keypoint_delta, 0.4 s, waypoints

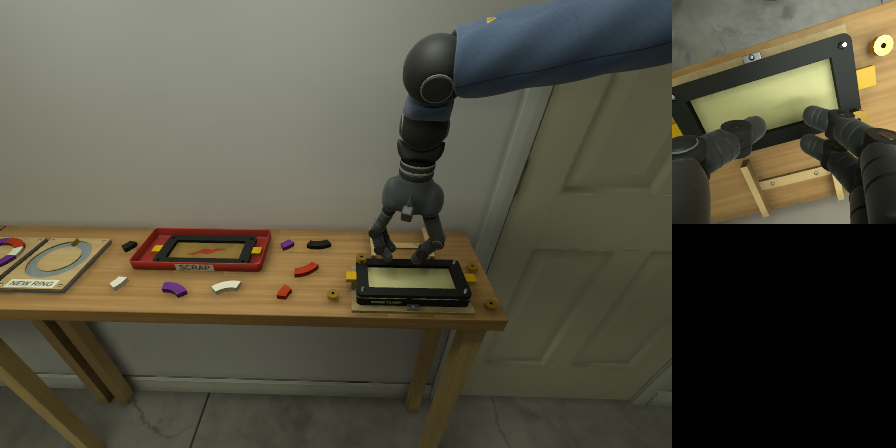R 137 437 516, -1 100 0, -93 -1 37, 34, tips 0 -29 177, 15 27 178, -15 28 178. Base. Head 2 35. Camera 1413, 0 58 82, 100 0 0

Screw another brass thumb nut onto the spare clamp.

R571500474508500538497501461t500500500i500500500m500501500 B500500500 E500500
